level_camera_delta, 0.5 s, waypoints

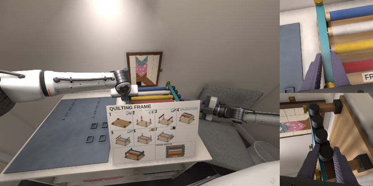R 282 438 432, -76 24 61, 3 94 -34, 33. L -79 412 427, -4 86 50, 100 0 8, 21. Base. Head -17 40. Camera 564, 0 64 76, 100 0 0

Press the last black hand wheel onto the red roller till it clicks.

R498500500500500500511 L501500499500500500516 B500500500
